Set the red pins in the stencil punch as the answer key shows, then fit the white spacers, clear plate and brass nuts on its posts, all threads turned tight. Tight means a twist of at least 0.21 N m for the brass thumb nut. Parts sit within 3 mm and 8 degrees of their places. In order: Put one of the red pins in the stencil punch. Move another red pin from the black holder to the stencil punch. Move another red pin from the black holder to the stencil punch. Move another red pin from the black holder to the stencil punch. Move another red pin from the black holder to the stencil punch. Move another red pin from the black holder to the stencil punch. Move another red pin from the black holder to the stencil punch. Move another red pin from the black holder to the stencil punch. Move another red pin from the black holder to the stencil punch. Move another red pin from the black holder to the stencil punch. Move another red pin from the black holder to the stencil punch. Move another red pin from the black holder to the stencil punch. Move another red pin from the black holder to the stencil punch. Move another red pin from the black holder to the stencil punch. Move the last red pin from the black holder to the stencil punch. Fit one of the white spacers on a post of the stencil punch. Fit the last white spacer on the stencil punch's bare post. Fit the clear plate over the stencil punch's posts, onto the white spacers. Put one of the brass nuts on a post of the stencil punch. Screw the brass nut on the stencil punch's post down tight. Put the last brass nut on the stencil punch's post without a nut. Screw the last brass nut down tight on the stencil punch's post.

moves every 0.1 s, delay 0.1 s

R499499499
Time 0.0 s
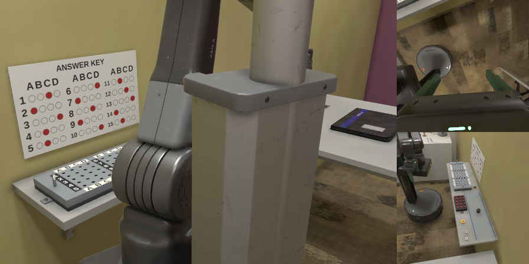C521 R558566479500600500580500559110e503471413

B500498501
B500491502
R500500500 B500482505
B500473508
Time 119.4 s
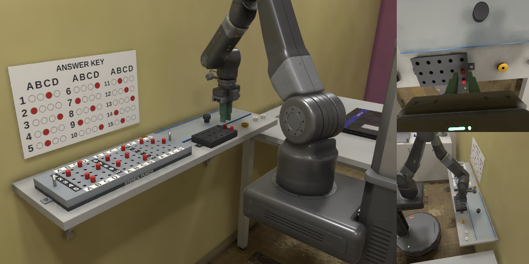C521 R523612566500600500565500576021e538482509

R501515499
R500516499
R500511499
hold
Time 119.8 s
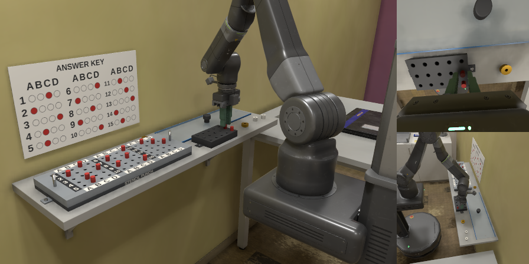C521 R523617566500600500565500576021e536484512

hold
R501499499500500500486
hold
R500500499
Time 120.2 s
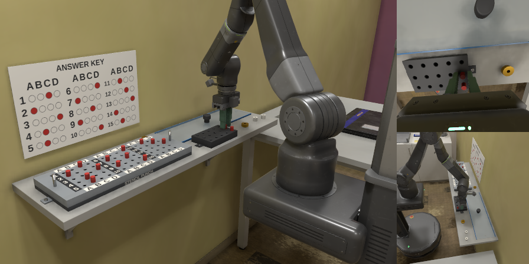C521 R524618566500600500565500576021e536485513

hold
hold
hold
R500498499500500501495
R500492499
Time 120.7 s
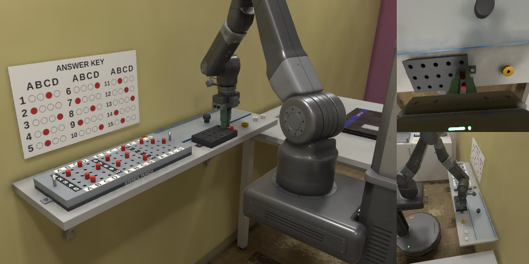C521 R524618566500600500565500576011e536485513

R500483499
R500471498
R498464495
R488465486
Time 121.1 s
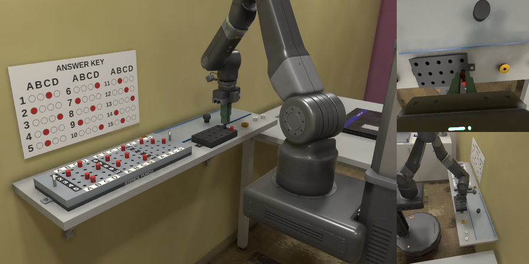C521 R523612566499600500565500576011e538481509

R478472476
R470481468
R466489463
R464495462
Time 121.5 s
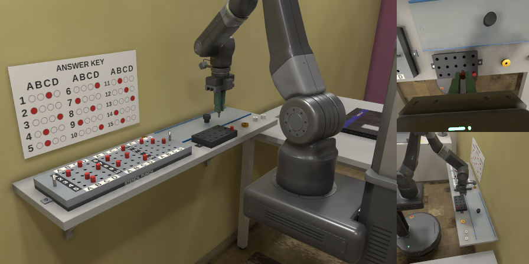C521 R515600557500600500565500576011e539475497

R464498462
R464499462
R464499461
R465500461
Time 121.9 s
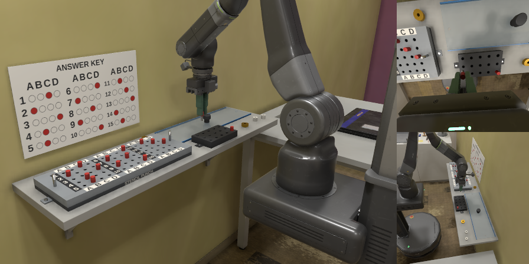C521 R499599542500600500565500576011e535473488

R465501461
R464502462
R464504462
R465507462
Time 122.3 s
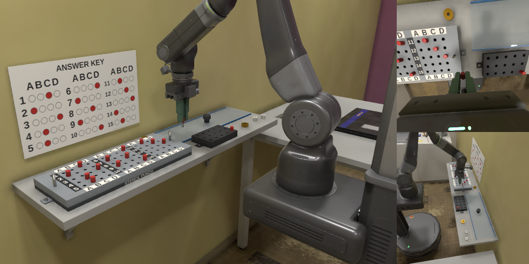C521 R483599526500600501565500576011e529474480

R466510463
R468514466
R472518470
R480518479
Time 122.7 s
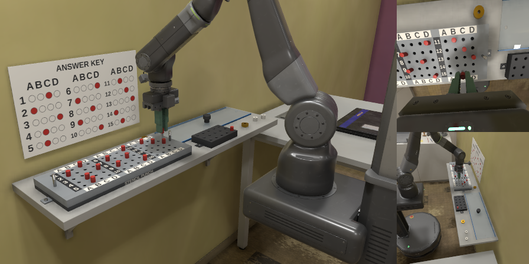C521 R468604511500600500565500576011e519477475

R489514488
R496507495
R500501499500500500500
R502499500
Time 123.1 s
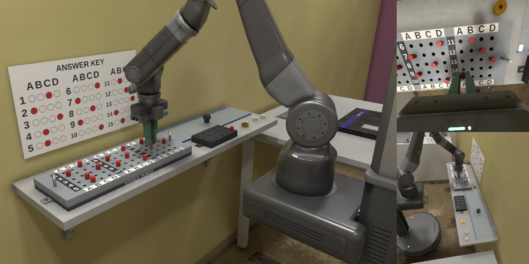C521 R462610505500600500565500576011e513480473

R502499500
hold
hold
R502499501
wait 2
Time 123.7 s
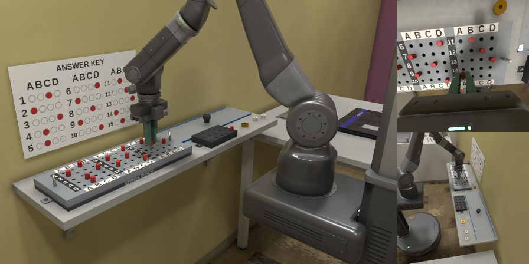C521 R462610505500600500565500576011e513480473

hold
R501506500
R501513500
R501516500
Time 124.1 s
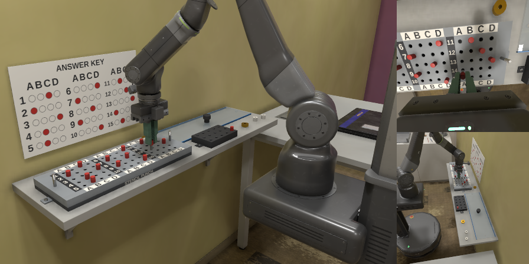C521 R462611505500600500565500576011e512481473

R501515500500500500510
R502509500
hold
hold
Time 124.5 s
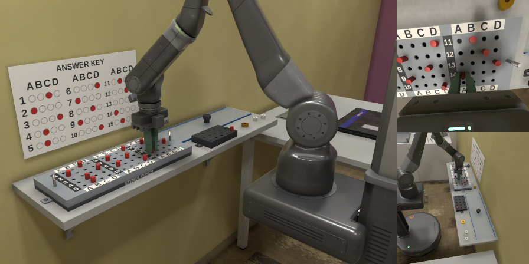C521 R462617505500600500565500576011e508483474

hold
hold
R501498500
R501491500
R502483501
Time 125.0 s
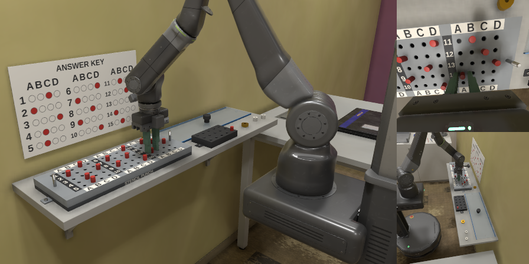C521 R462616505500600500565500576021e508483475

R508474506
R517470513
R528475523
R537484531
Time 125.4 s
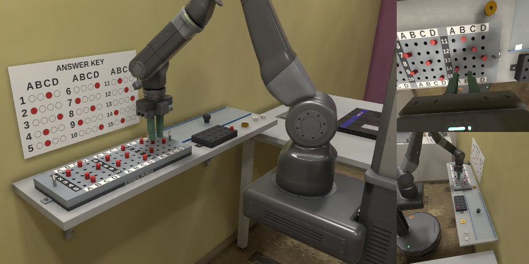C521 R467606509500600500565500576021e516478474

R541491535
R542495536
R542498536
R542500536
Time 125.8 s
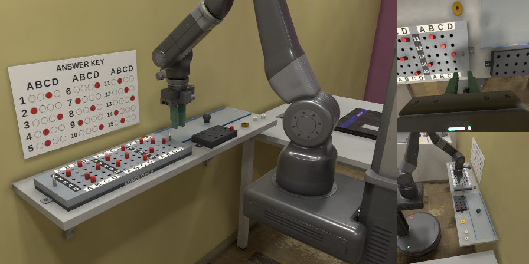C521 R484602523500600500565500576021e527474479

R542500536
R542500536
R542501536
R542502535
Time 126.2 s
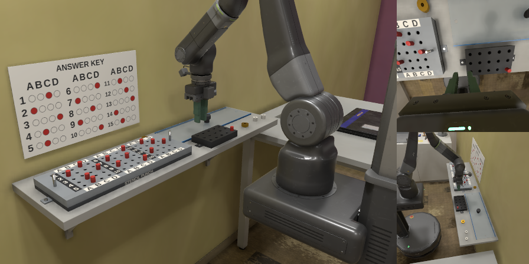C521 R502602538500600500565501576021e534473487

R542505535
R541508535
R539513534
R535517530
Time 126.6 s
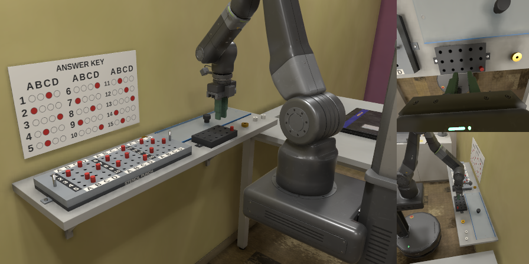C521 R520605553500600500565501576021e539475496

R525517521
R514514512
R506508504
hold
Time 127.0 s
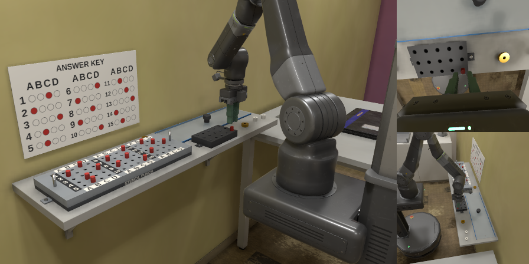C521 R530612561500600500565500576021e541479506

hold
hold
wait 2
R499499498
hold
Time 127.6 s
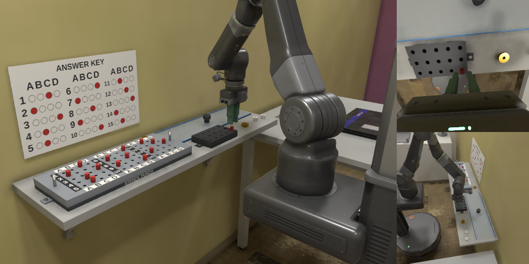C521 R530612561500600500565500576021e541479507

hold
hold
R500507499
R500515499
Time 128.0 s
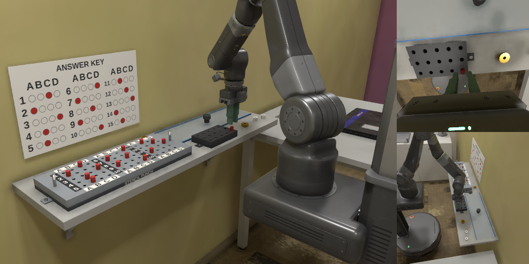C521 R529612561500600500565500576021e541479507

R500516499
R500511499
hold
R501501499
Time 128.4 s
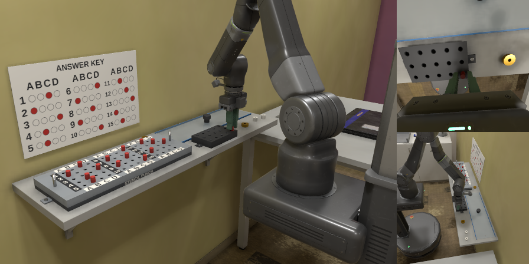C521 R529618561500600500565500576021e539482510

hold
R500499499500500500486
R500499499
hold
hold
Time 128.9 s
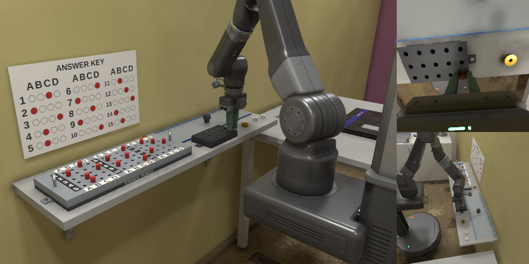C521 R529619561500600500565500576021e538482511

hold
hold
R500495499
R500488499500500500495
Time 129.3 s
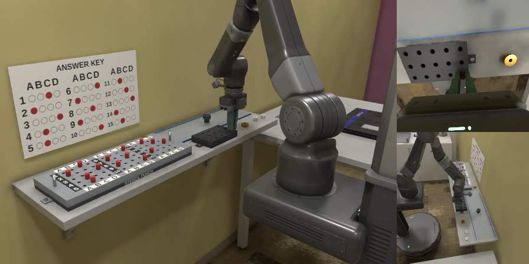C521 R529618561500600500565500576011e539482511

R500478498
R499469497
R492469491
R481478480
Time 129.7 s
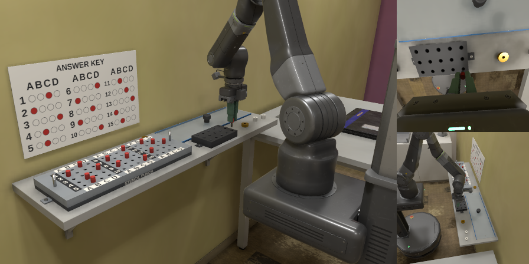C521 R529608560500600500565500576011e541478505

R471488470
R465494464
R463497461
R462499461
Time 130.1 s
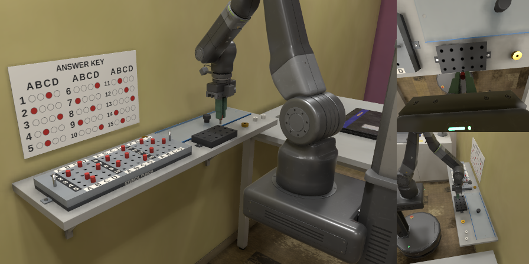C521 R516604548501600500565499576011e540474495

R462500461
R462500461
R462500461
R462500461
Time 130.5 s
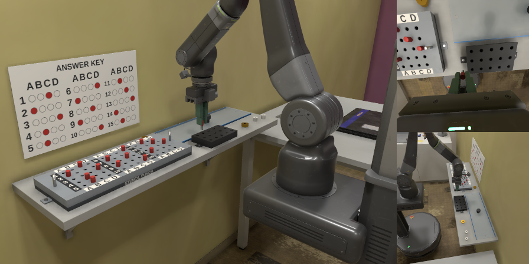C521 R499604532501600500565499576011e534473486

R462500461
R463502462
R464505463
R465509464
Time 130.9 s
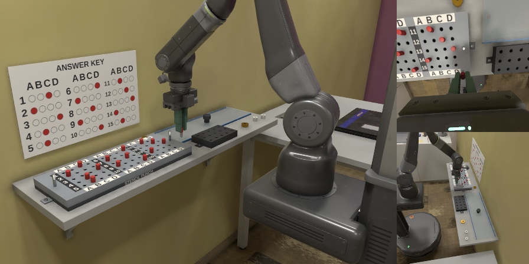C521 R483604516501600500565499576011e527474478

R471511471
R481512481
R491509491
R498504496
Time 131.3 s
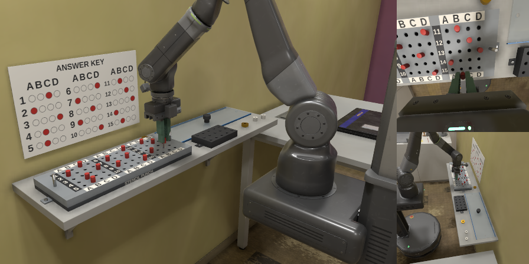C521 R471609506501600500565500576011e518477473

hold
R501499500
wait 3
R502500501
hold
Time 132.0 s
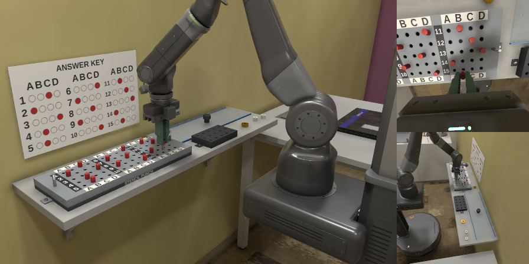C521 R471610505500600500565500576011e517478473

hold
hold
R501506500
R501512500
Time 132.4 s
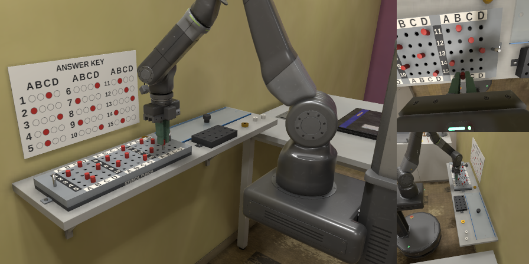C521 R471610506500600500565500576011e517478474

R501516500
R501515500500500501510
R501509500
hold
